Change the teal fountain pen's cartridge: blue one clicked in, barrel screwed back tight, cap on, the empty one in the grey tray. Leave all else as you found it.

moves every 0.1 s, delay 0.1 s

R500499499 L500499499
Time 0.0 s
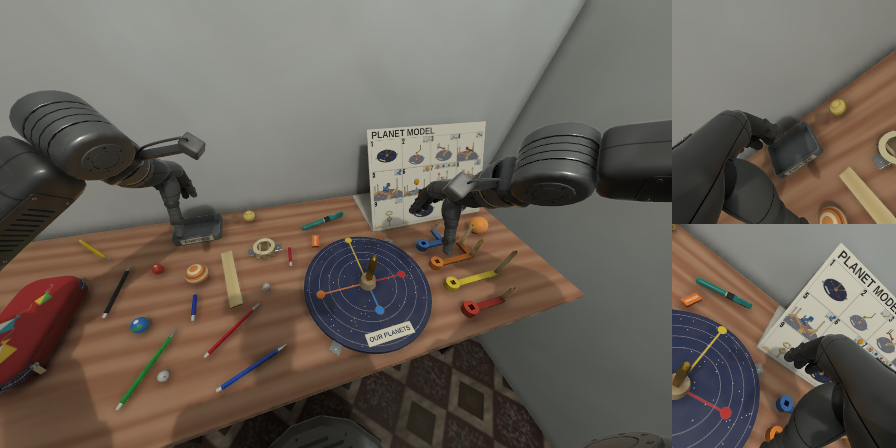C545 R553579334500600500471500596096t515488623i521606624m504606625r487607622l472604602e614499261 L428579339500600500529500404096t515512623i521394624m504394625r487393622l472396602e388566262 E484534

E510502
E535505
E566510
E587513
E587513
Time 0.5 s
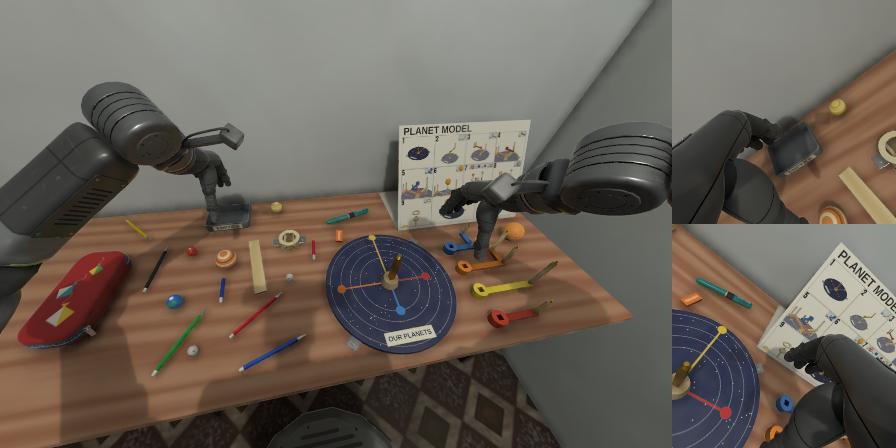C547 R569578324500600500487500599096t515488623i521606624m504606625r487607622l472604602e618499243 L446579350500600500513500401096t515512623i521394624m504394625r487393622l472396602e395566280 E493535

E564509
hold
hold
hold
hold
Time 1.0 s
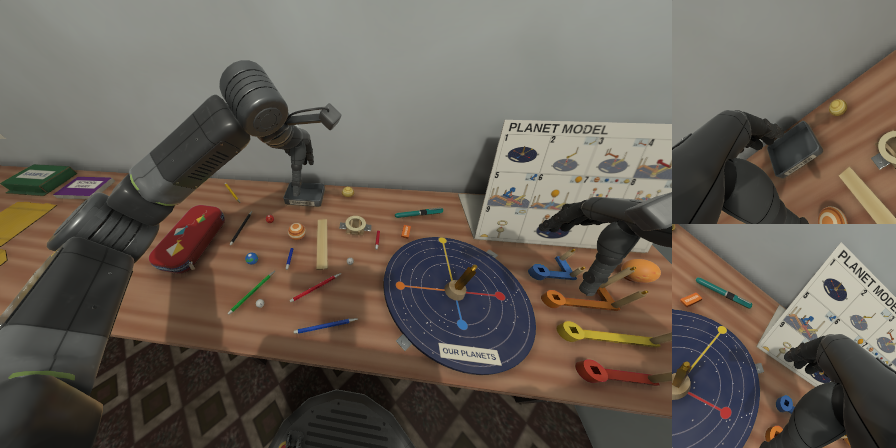C549 R591578304500600500514500599096t515488623i521606624m504606625r487607622l472604602e617498213 L480578361500600500486500401096t515512623i521394624m504394625r487393622l472396602e412565307 E509538

hold
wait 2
Re509511499
Re522527499
R499499499e529539499
Re528542501
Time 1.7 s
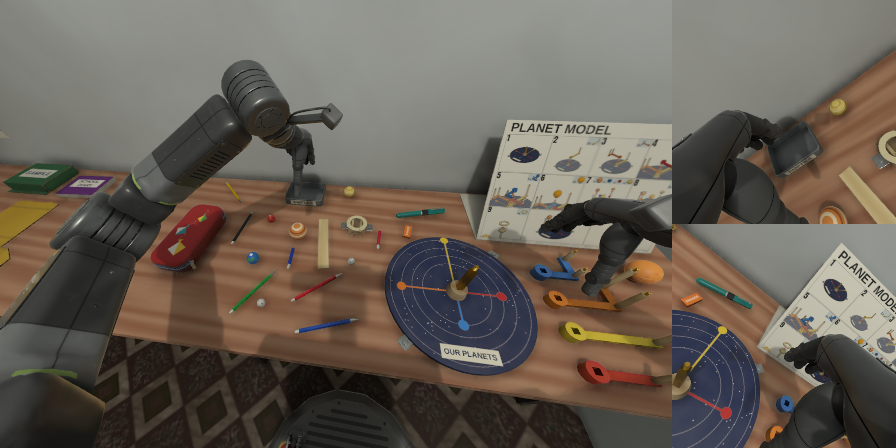C549 R591578304500600500514500599096t515488623i521606624m504606625r487607622l472604602e621503212 L480578361500600500486500401096t515512623i521394624m504394625r487393622l472396602e412565307 E509538

Re524543503
Re521542505
Re517539507
Re513534507
Re509528507
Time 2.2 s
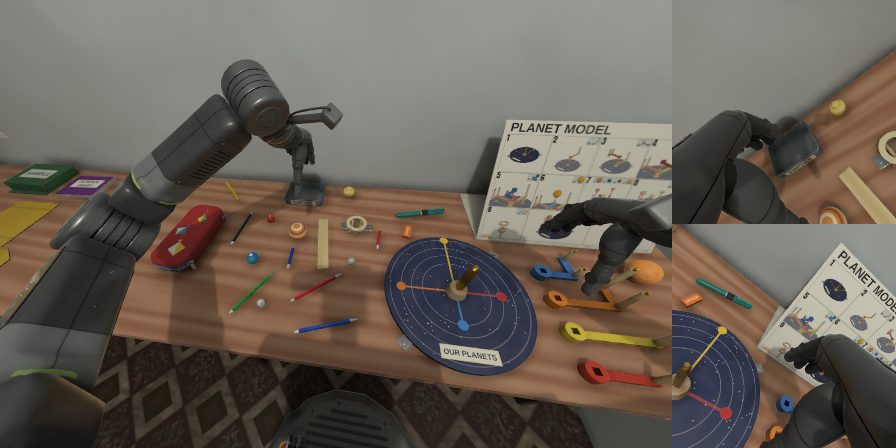C549 R591578304500600500514500599096t515488623i521606624m504606625r487607622l472604602e633525214 L480578361500600500486500401096t515512623i521394624m504394625r487393622l472396602e412565307 E509538

Re507524506
Re505520506
Re504517505
Re503515505
Re502512505
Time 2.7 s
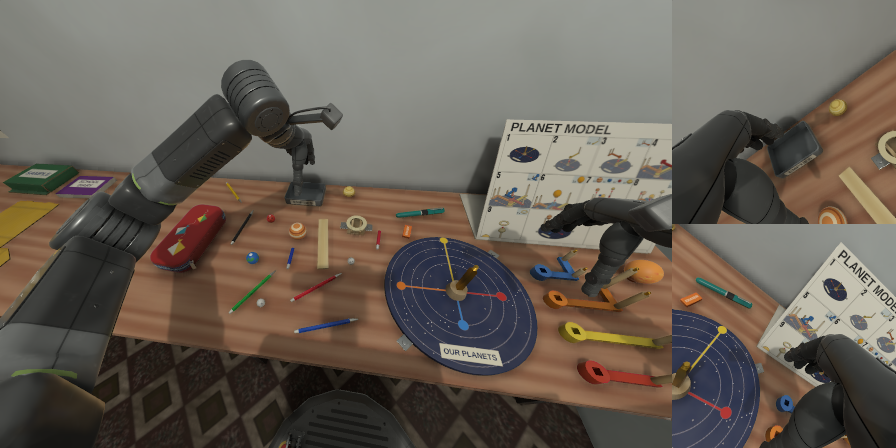C549 R591578303500600500514500599096t515488623i521606624m504606625r487607622l472604602e636537216 L480578361500600500486500401096t515512623i521394624m504394625r487393622l472396602e412565307 E509538

Re503512503
Re502510504
hold
Re502507503
hold
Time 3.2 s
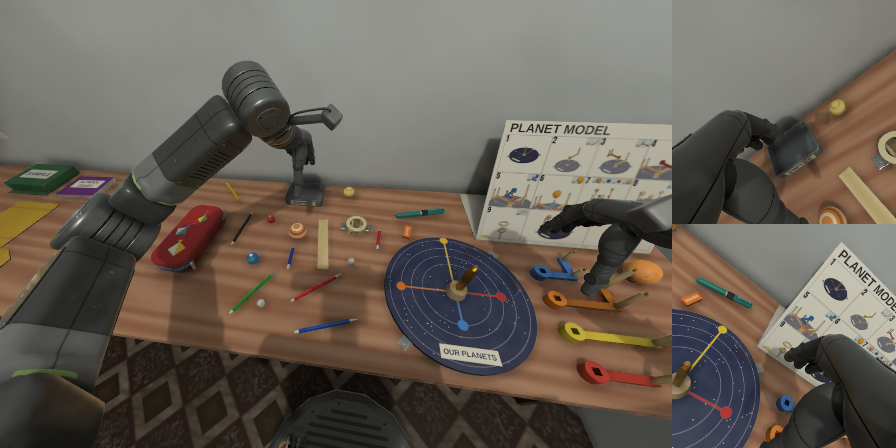C549 R591578304500600500514500599096t515488623i521606624m504606625r487607622l472604602e637543218 L480578361500600500486500401096t515512623i521394624m504394625r487393622l472396602e412565307 E509538

Re501509504 Le499500500
hold
Re501509503 Le500500500
hold
hold
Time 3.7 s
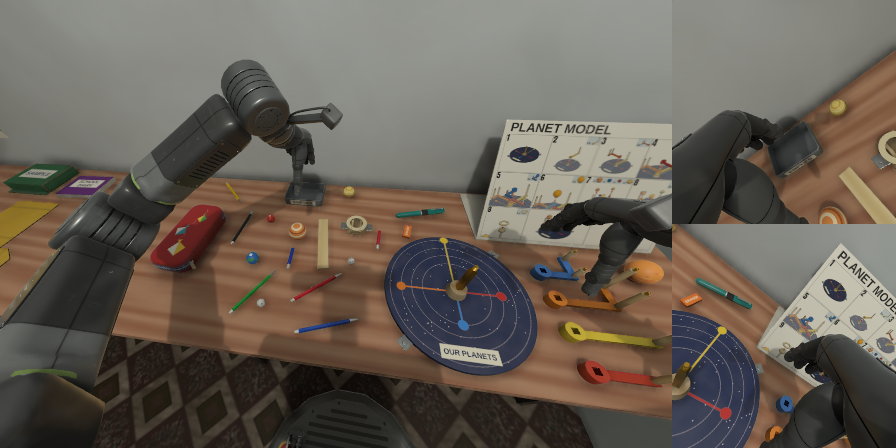C549 R591578304500600500514500599096t515488623i521606624m504606625r487607622l472604602e638546220 L480578361500600500486500401096t515512623i521394624m504394625r487393622l472396602e412565307 E509538

hold
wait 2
R500499499
R502498499500501500500
R503498499
R504498498500502500500
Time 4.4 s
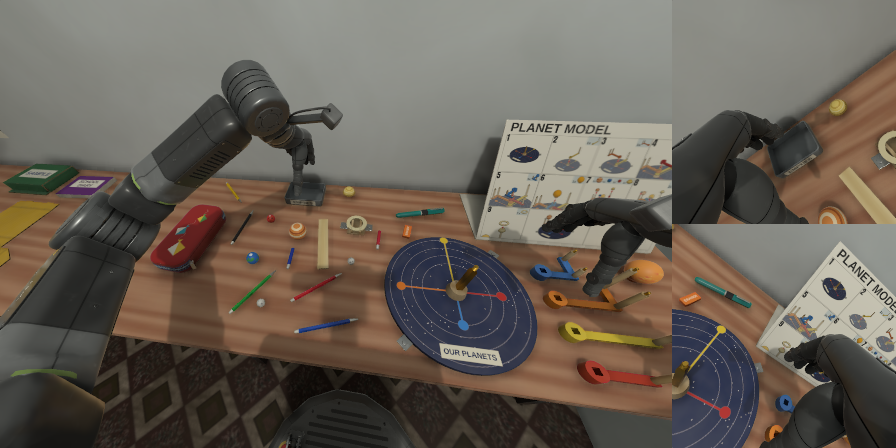C549 R592578303500600500515500599096t515488623i521606624m504606625r487607622l472604602e638547220 L480578361500600500486500401096t515512623i521394624m504394625r487393622l472396602e412565307 E509538

R505498498500502500500
R506498498500502500500
R507498498500502500500
R508498498501503501500
R509498498501503501500
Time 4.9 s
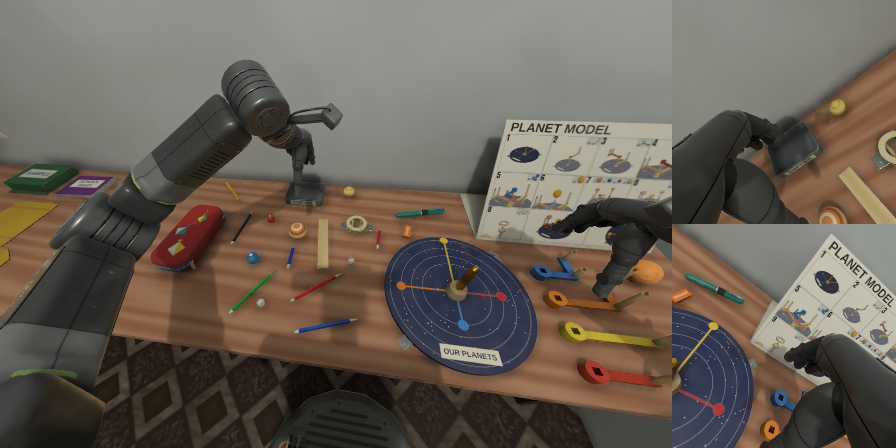C549 R596577303499600500518500598096t515488623i521606624m504606625r487607622l472604602e638548218 L480578361500600500486500401096t515512623i521394624m504394625r487393622l472396602e412565307 E509538

R509498497500503501500
R510498497500504501500e500500493
R510499497501504501500e500501492
R510499497501504502500
R509501497500503503500
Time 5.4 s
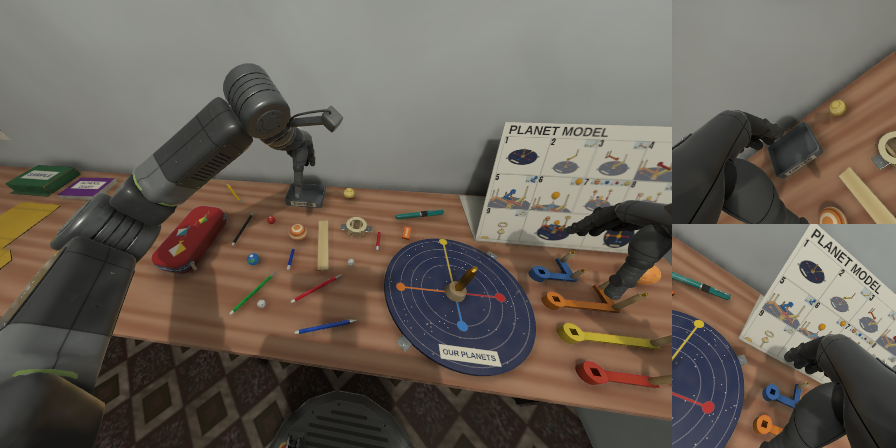C549 R601578303497600501524500597096t515488623i521606624m504606625r487607622l472604602e638550214 L480579361500600500486500401096t515512623i521394624m504394625r487393622l472396602e412565308 E509538

R510500498500503503500
R509501498501503503500e500508493
R508501498501503504500e499508493
R506502499501503504500e499507494
R504501500501502505500e499503495
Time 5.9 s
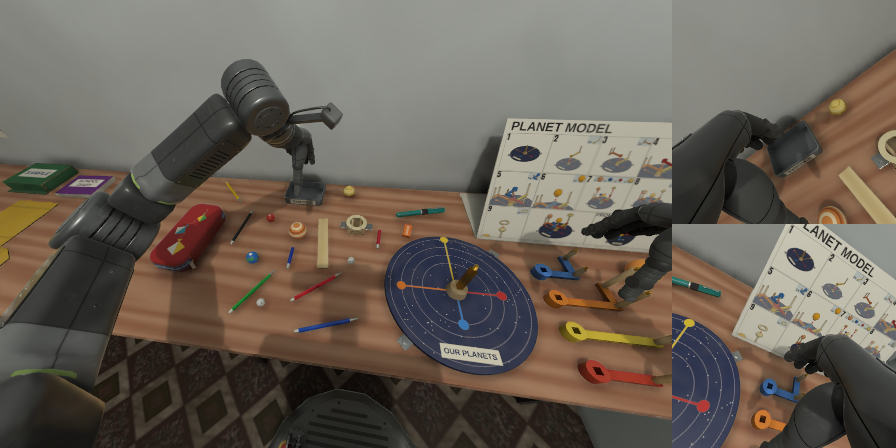C549 R606578301490600502530501596096t515488623i521606624m504606625r487607622l472604602e637552209 L480578360500600500486500401096t515512623i521394624m504394625r487393622l472396602e412565307 E509538

R503503501501502505500e499504495
R502503502501501505500e499503497
R499504504501500505500e499502499
R496504505501500506500e500500500
R494504507501499506500e500499502
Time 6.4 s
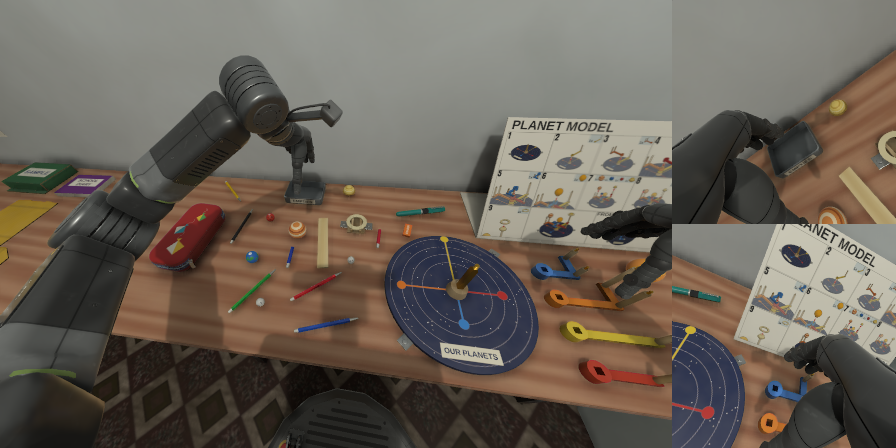C549 R606580303480598504531503595096t515488623i521606624m504606625r487607622l472604602e637553207 L480577360500600500486500401096t515512623i521394624m504394625r487393622l472396602e412565307 E509538

R492503508501498505500e500498505
R489503510501497505500e500496507
R487502512501496505500e501494509
R485501512501496504500e501492511
R483499513501495504500e501491514
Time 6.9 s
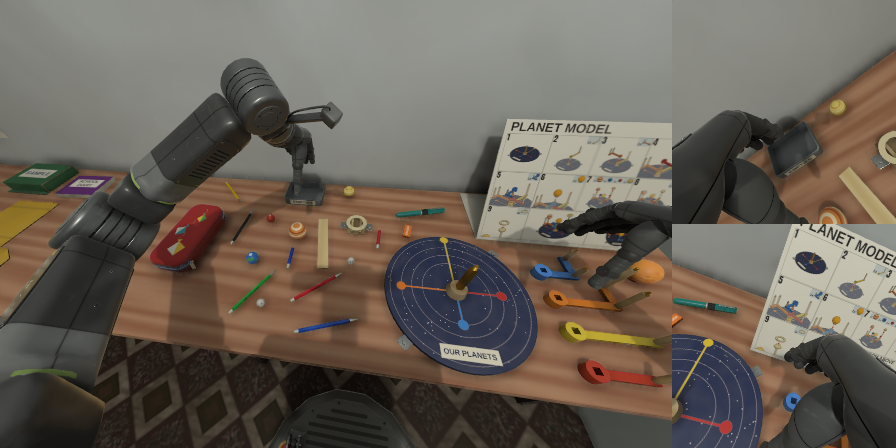C549 R601582308472596504526504596096t515488623i521606624m504606625r487607622l472604602e638552210 L480578361500600500486500401096t515512623i521394624m504394625r487393622l472396602e412565307 E509538

R481498514502495503500
R480497514501494502500
R479496513501493501500
R478494514501493501500
R478494514501493500500
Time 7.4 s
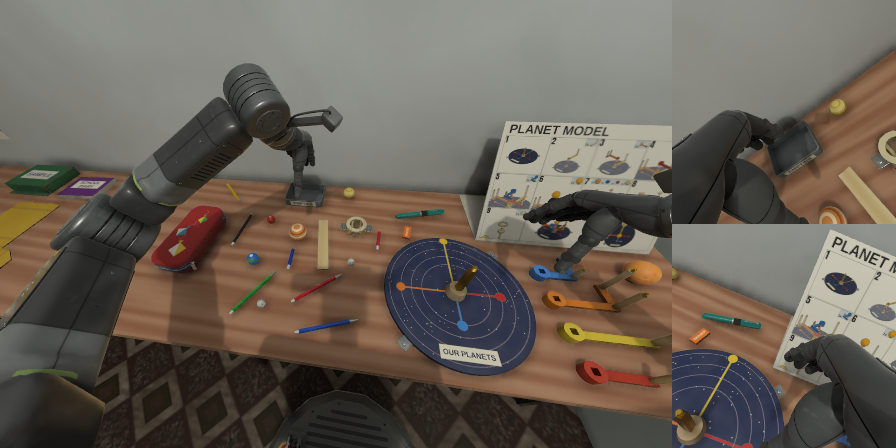C549 R592582316467595502516503599096t515488623i521606624m504606625r487607622l472604602e638548219 L480579361500600500486500401096t515512623i521394624m504394625r487393622l472396602e412565307 E509538

R478492513501493499500
R479492512501493498500
R480491511501494497500
R480491510501494496500
R482490509501494495500
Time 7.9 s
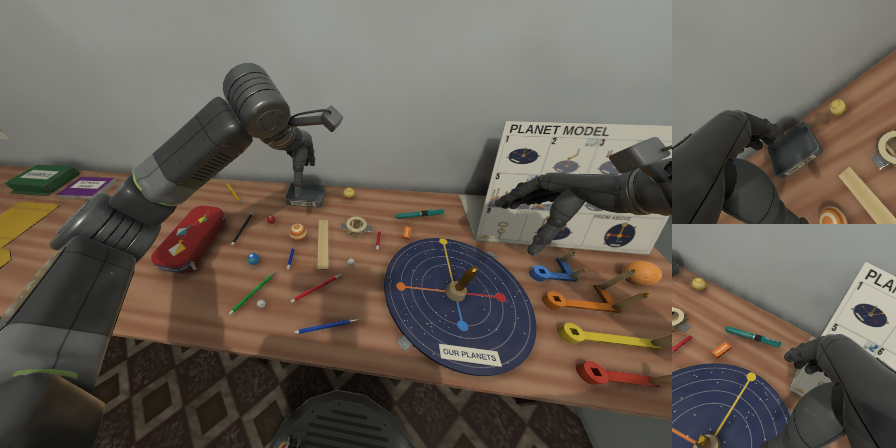C549 R581579323470595499504502600096t515488623i521606624m504606625r487607622l472604602e636543230 L480579361500600500486500401096t515512623i521394624m504394625r487393622l472396602e412565307 E509538

R484491509501494495500
R485490508501495495500
R487491507501495495500
R489490506501496494500
R490491505501497494500
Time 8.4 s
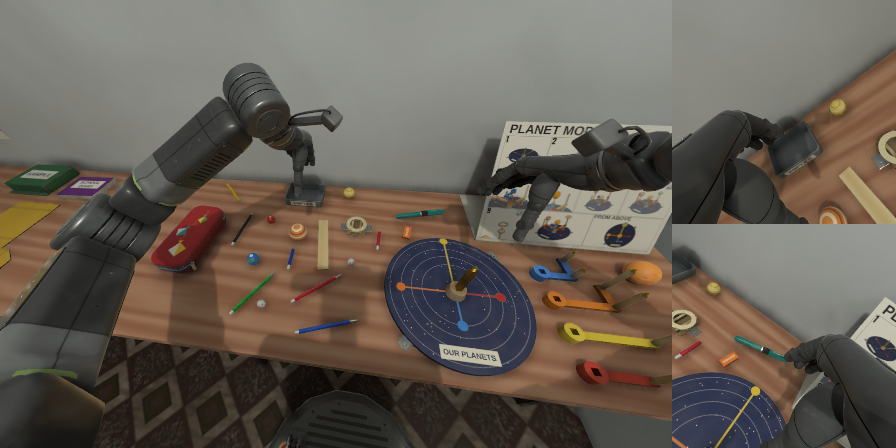C549 R574575327479598498494501600096t515488623i521606624m504606625r487607622l472604602e634538240 L480579361500600500486500401096t515512623i521394624m504394625r487393622l472396602e412565307 E509538

R492491505501497494500
R494492504501497494500
R495491504501498494500
R496492503501499494500e490472503
R497492502501499495500
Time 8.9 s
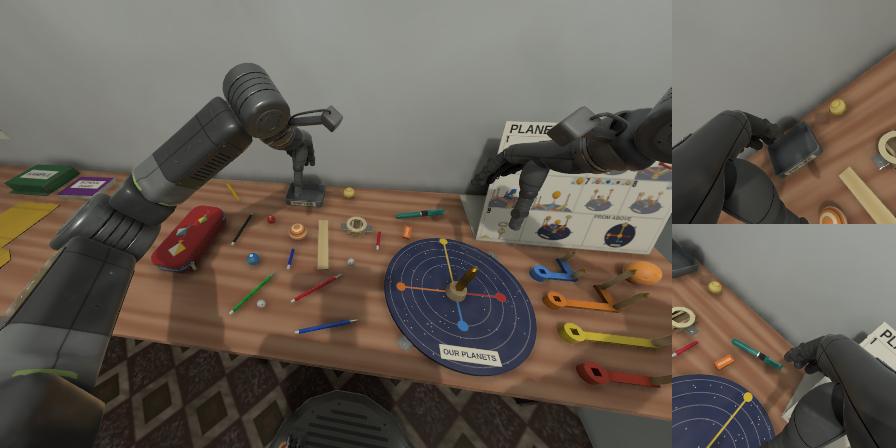C549 R571571330490599499489500599096t515488623i521606624m504606625r487607622l472604602e631533246 L480579361500600500486500401096t515512623i521394624m504394625r487393622l472396602e412565307 E509538

R499492502501499495500
R499494501500499496500
R499495501500500496500
R499495501500500497500
R500495500501500498500
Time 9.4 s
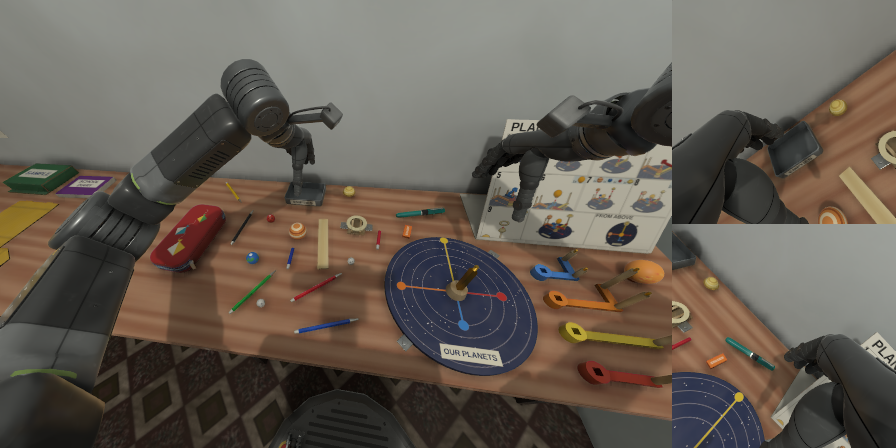C549 R571568331498600499488500599096t515488623i521606624m504606625r487607622l472604602e627524246 L480578360500600500486500401096t515512623i521394624m504394625r487393622l472396602e412565307 E509538

R500496500501500498500 L499499499
hold
hold
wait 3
R498498498
hold
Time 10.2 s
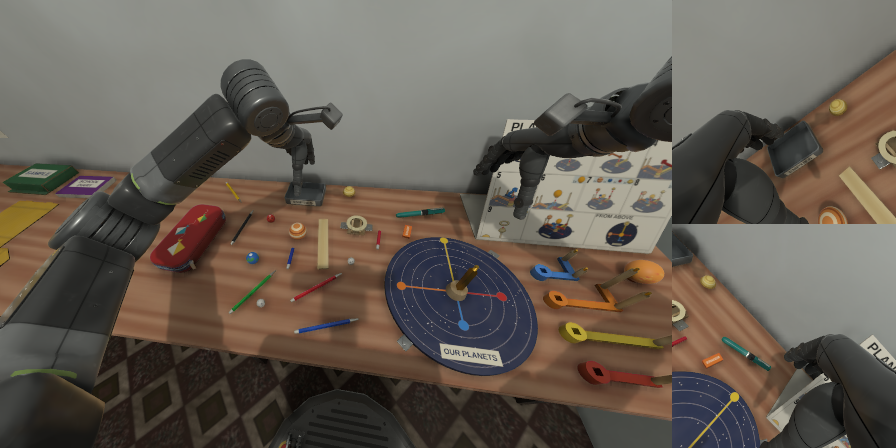C549 R572567331500600500488500599096t515488623i521606624m504606625r487607622l472604602e627523247 L480578360500600500486500401096t515512623i521394624m504394625r487393622l472396602e412565307 E509538

hold
hold
L499500499
R500500499e499497501 Le500499498
Re499493501 L500500499e499495495
R499500499e498488500 L500499499e499491493
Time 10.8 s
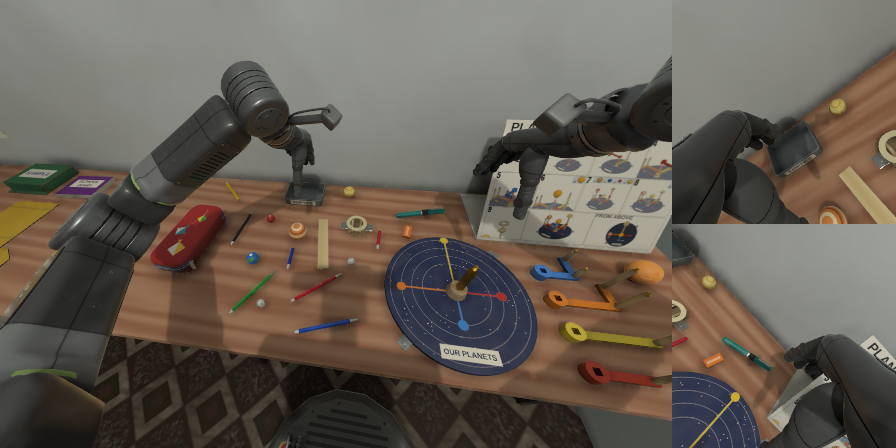C549 R571567331500600500488500599096t515488623i521606624m504606625r487607622l472604602e627523247 L480579361500600500486499401096t515512623i521394624m504394625r487393622l472396602e412565307 E509538

R499500499e498486500 Le498490492
Re498485500 Le498489491
R500499500e498485500 L499500500e499489491
Re498486500 L499499500e499490492
R500499499e498490500 L500499499e500493495
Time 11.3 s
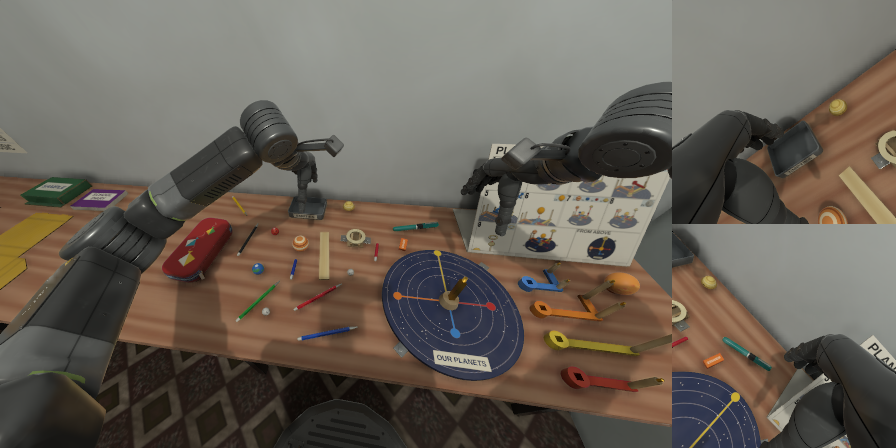C546 R572577337500600500488500599096t515488623i521606624m504606625r487607622l472604602e627526252 L481589367500600500486500401096t515512623i521394624m504394625r487393622l472396602e412570309 E509538

Le500495497
R499498499
hold
hold
L499498499
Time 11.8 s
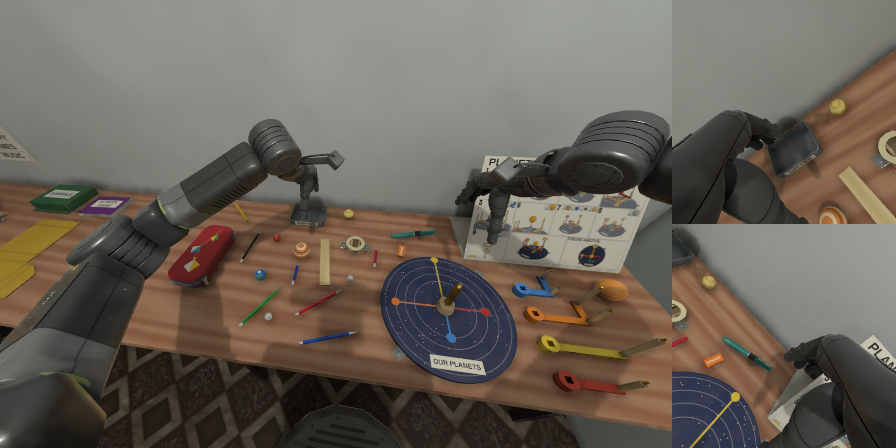C545 R573582339500600500489500599096t515488623i521606624m504606625r487607622l472604602e626527254 L482593369500600500486500401096t515512623i521394624m504394625r487393622l472396602e412572310 E509538

hold
hold
Ri499500500m500493500r500499500
Ri497500500m500467494r500480501l501492504
Ri495500500m501444473r501448487l503463506
Ri495500500m502448456r502437457l507439486
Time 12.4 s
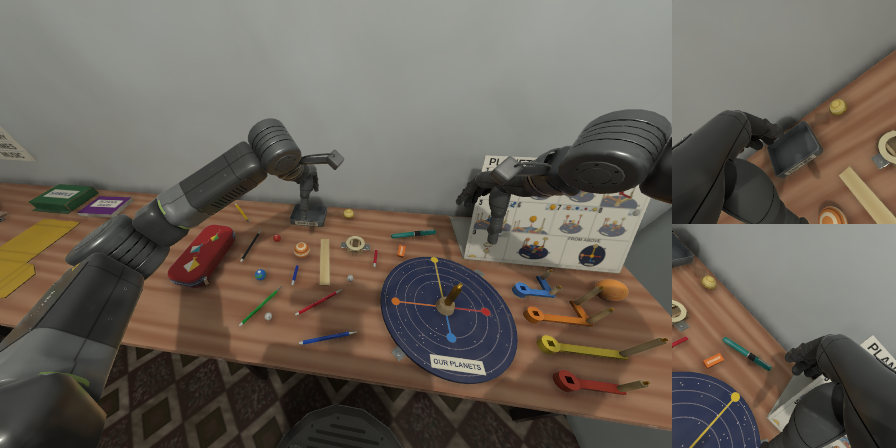C545 R573582339500600500489500599092t515488623i519606624m504586623r487595623l472600605e627527254 L481593369500600500486500401096t515512623i521394624m504394625r487393622l472396602e412572310 E509538

Rm501470460r502456447l507444457
Rr502484459l505472452
Rm501498492r501498486l501496470
Rm501500494r500500498l500501493
Rr500500498l500500498
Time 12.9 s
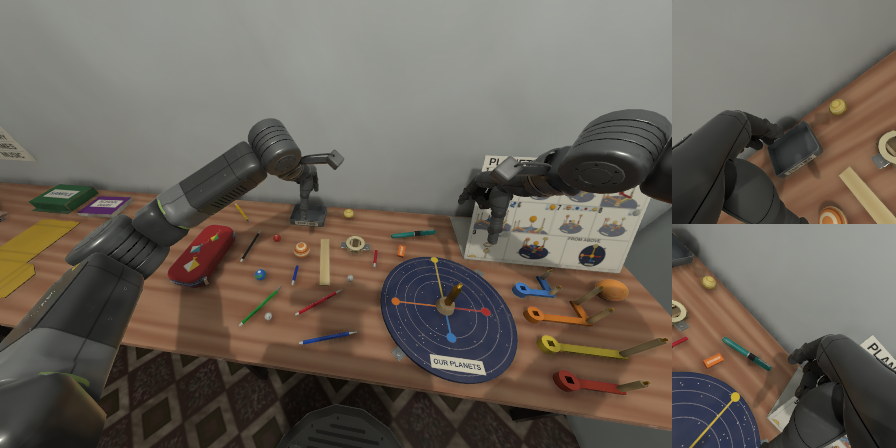C545 R573581339500600500489500599071t515488623i515605624m506543578r490540570l479539561e627527254 L481593369500600500486500401096t515512623i521394624m504394625r487393622l472396602e412572310 E509538

Rm500500497r500501496
Li499500500m500504500
Li498500500m500524497r500516501l500505502
Li496500500m501551480r500543492l502529507
Li495500500m502556456r502563465l506558492
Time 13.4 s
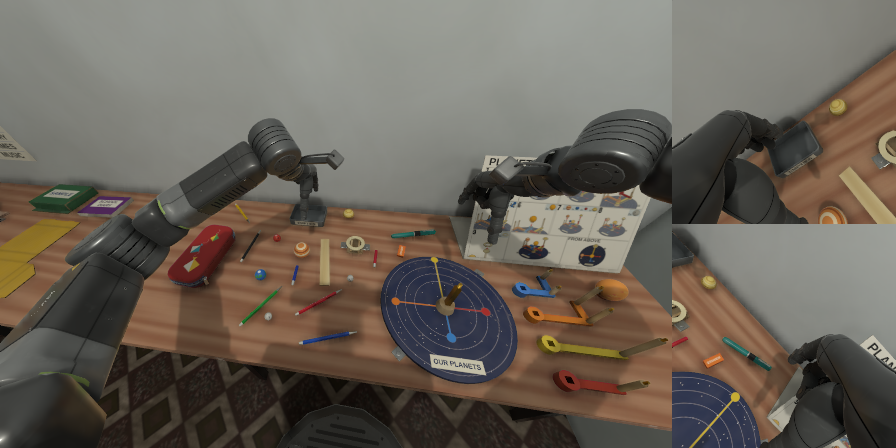C545 R573581339500600500489500599072t515488623i515605624m506544574r490540566l479539560e627527254 L481593369500600500486500401096t515512623i520394624m504408624r488402622l472399604e412572310 E509538

Lm502536456r503549448l507559464
Lm501513472r502524456l505535455
Lm501503491r501504479l501509465
Lm500501495
Lr500500498l501500495
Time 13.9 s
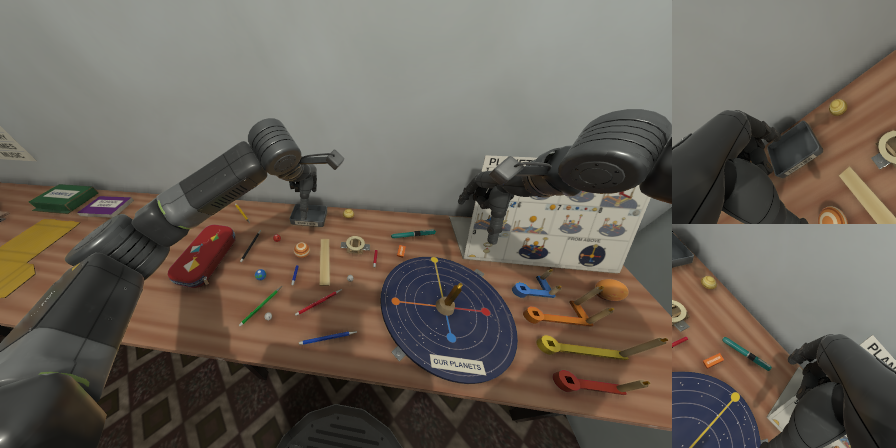C545 R573581339500600500489500599072t515488623i515605624m506544574r490540566l479539560e627527254 L481593369500600500486500401071t515512623i515396624m506456578r490460570l478461563e412572310 E509538

Lr500499496l501500498
Lr500500498
Lr500500498
Lr500500499
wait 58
R502501492503498500500t500504501i500491502 L499498496505501499500t500496501i500504501
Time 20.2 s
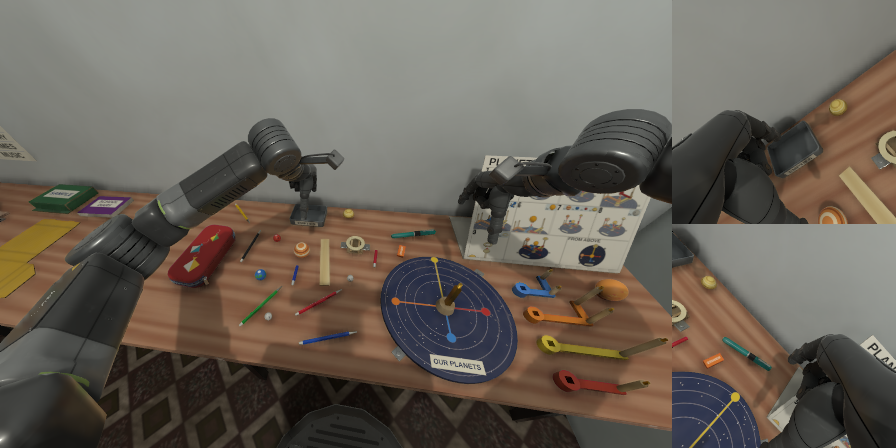C545 R573581339500600500489500599072t515488623i515605624m506544574r490540566l479539560e627527254 L481593369500600500486500401071t515512623i515396624m506456575r490460567l479461560e412572310 E509538

R505505484506497500500t500509502i500485502 L499498492509503498500t500491501i500509501
R510509471511496500500t500511501i500484497 L499498490512504498500t500489501i500512500
R513512462516494500500t500512500i500488493 L499498490512504498500t500488500i500507499
R514515457518493501500t500510496i500490486 L499499490512503498500t500489495
R515516456518493501500t500510491i501489486 L499498491512503497500t500488489i500505491
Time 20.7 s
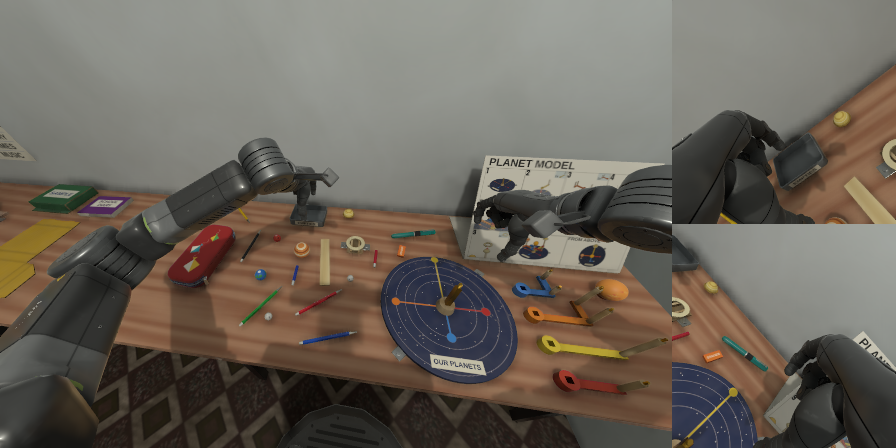C545 R577586328499598518481482597048t515501624i515586620m506544574r490540566l479539560e634535240 L481592366503599516481517403051t515499624i515410626m506456575r490460567l479461560e406574306 E509538

R515516456518493500500t500513483i501490489 L499499491511504497500t500488483i500511483
R514516458518493500500i501490495 L499499492511504498500t501490486i501511483
R514515468517494500500t501511490i501492499e485557427 L498499492512503498500t501489492i501509490
R515513482516495500500t501510496e481546445 L498500492512503498500t501492498i501506498
R516508508515498499500t500503499i500498499l500500499e490525481 L498500492511504497500t500493498i501507498m500500498r500500498l500500499
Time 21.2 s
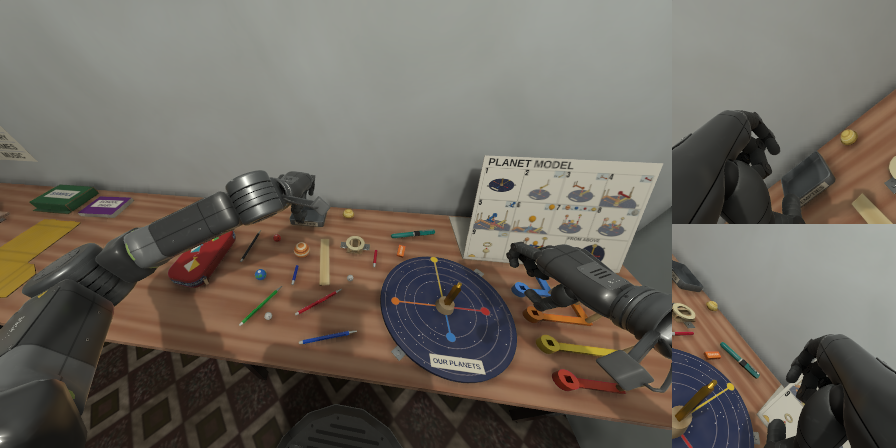C545 R585594310494587548471452583023t516518607i517570608m506544574r490540566l479539560e635564202 L481592363508593537477537410026t517481607i516424608m506456575r490460567l479461560e399579301 E509538

R517505530512500498500t501509498i502490496m500500498r500500498l500501498e503506512 L498500493511504498500t500501500i500502500m500500499r500500499
R514501538509501498500t500501500i500499500m500500501r500499500l500501500 L499500494509503498500t500499500i500503500
R512501535507502499500i500501501m500500501r500500501 L499502495507502498500m500500501r500500501
R511499531506502499500t500500501i499505502m500500501r500500501 L499499496507502498500t500497500i500502500l500500501
R510499529506502499500 L499499495507502499500t500493498i501508497m500500499r500500499l500500499
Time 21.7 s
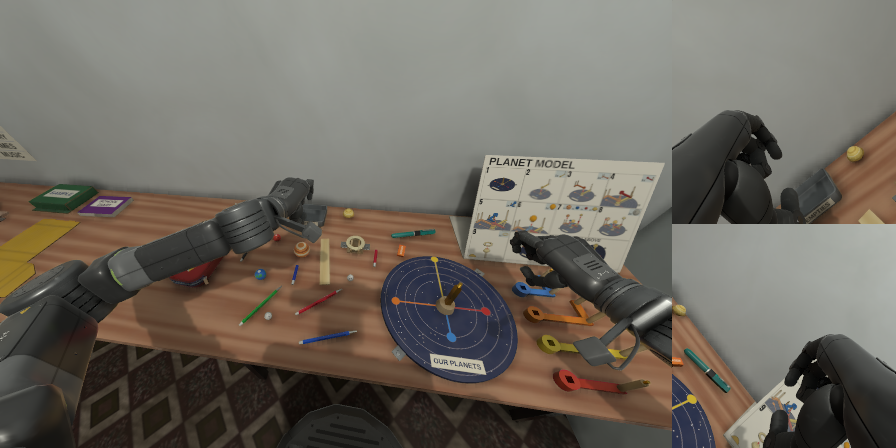C545 R593595326497577564470438572016t517524606i517568607m506543575r490540566l478540560e636569207 L481592360514584552473554420019t517477607i517430608m506456574r490460566l479461559e393582293 E509538

R509499526505502499500 L499499495506502499500t500499499i500502499m501500500r500499500l500500501
R508499525505502499500 L499500496505502499500i500499500m500500501r500499500
R507500525505502499500e495526518 L499499497505502499500t500503501m500500501r500500501l500500501
R504501527504502499500e493530522 L499500496506501499500
R496502532501502499500e491531532 L499500494508502498500
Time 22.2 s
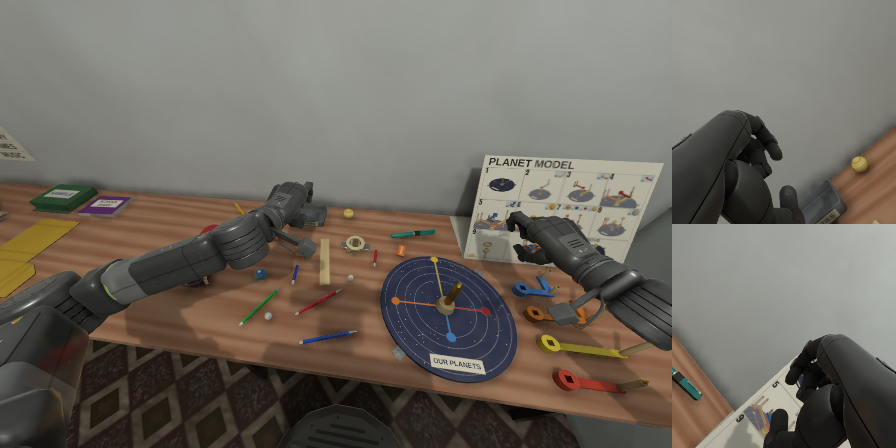C545 R597595339500571570471433568015t517526607i517568608m506543574r490540566l478540560e636576216 L481591359517579559471561426017t517476606i517431607m506456575r490460566l478461560e391584291 E509538

R487504537496502500500e489529543 L498500493510503498500
R472506538490503501500e485526554 L498499492511504498500
R460508536484503501500e479523563 L498500492512504498500
R454508534482503501500e473519568 L498500492512503497500
R453510534481503502500e467514569 L498500492512503497500
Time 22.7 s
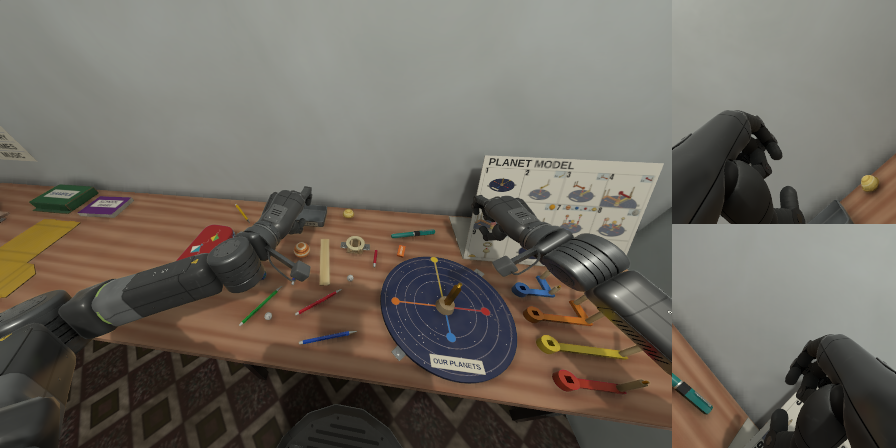C545 R585600357502582558475445579015t517526607i517568608m506543574r490540566l478540560e629590239 L481591355523566571470574440017t517476606i517430607m506456574r490460566l478461560e387588284 E509538

R460515533480504502500 L499500492511504497500
R468520531480504502500 L499499492511504498500
R479529529481504502500 L499500492512503498500e495507487
R488536528481503502500 L499500492512503498500
R495541528481503502500 L499500492512504498500
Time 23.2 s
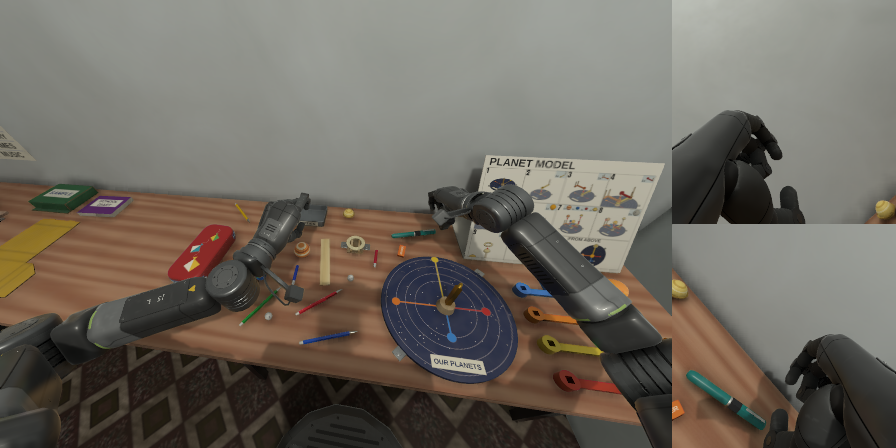C545 R568612372502597525482475595015t517526607i517568608m506543574r490540566l478540560e611593269 L481591352530549582470586459017t517476606i517430607m506456574r490460566l478461560e385592276 E509538

R496539526482503502500 L499499492512504498500
R497531520486503501500 L499499492512504497500
R498521513491502501500 L500500492511503497500
R501510506496501500500 L500500495507502499500
hold
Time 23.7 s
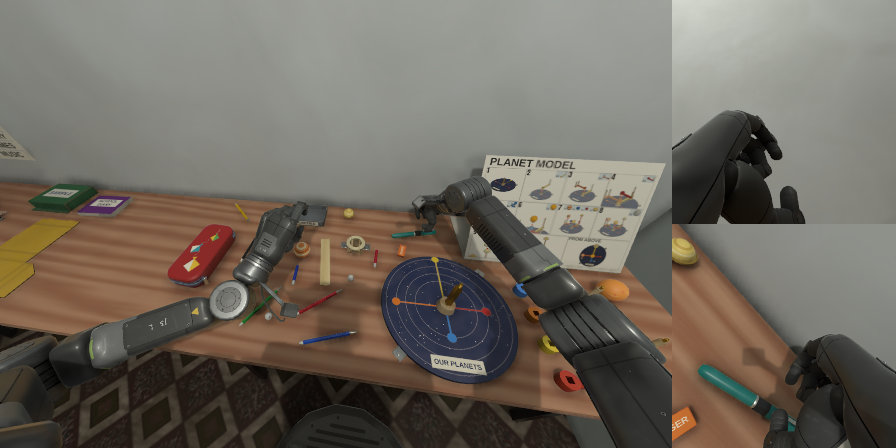C545 R566628381500600500486500599015t517526607i517568608m506543574r490540566l478540560e596590283 L481591348537532587472593478017t517476606i517430607m506456574r490460566l478461560e384597269 E509538

L501498499501500500500
hold
hold
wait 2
R502499500 L500497498
hold
